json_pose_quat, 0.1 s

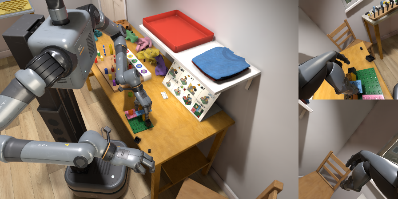R 419 -412 298, 47 -6 -88, 87 -15 47, 44, tips 17 16 124, 26 77 125, 6 77 125, -13 40 67. L 363 13 109, -5 -5 -100, -78 63 1, 49, tips 17 -3 124, 28 -93 125, 6 -44 75, -13 -40 67. Base. Camera 465 -776 1045, -5 69 -72, 100 8 1
{"right": {"position": [0.419, -0.412, 0.298], "rotation": [0.179, 0.740, 0.627, 0.165], "gripper": 0.044, "thumb": [0.017, 0.016, 0.124], "index": [0.026, 0.077, 0.125], "middle": [0.006, 0.077, 0.125], "ring": [-0.013, 0.040, 0.067]}, "left": {"position": [0.363, 0.013, 0.109], "rotation": [0.035, 0.430, -0.902, 0.014], "gripper": 0.049, "thumb": [0.017, -0.003, 0.124], "index": [0.028, -0.093, 0.125], "middle": [0.006, -0.044, 0.075], "ring": [-0.013, -0.040, 0.067]}, "base": [0.000, 0.000, 0.000]}

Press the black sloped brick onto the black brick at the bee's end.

{"right": {"position": [0.419, -0.413, 0.298], "gripper": 0.045, "index": [0.027, 0.077, 0.125], "ring": [-0.013, 0.041, 0.066]}, "left": {"position": [0.358, -0.029, 0.107], "rotation": [0.080, 0.481, -0.872, 0.029], "gripper": 0.036, "thumb": [0.017, -0.014, 0.123], "index": [0.027, -0.083, 0.125]}}
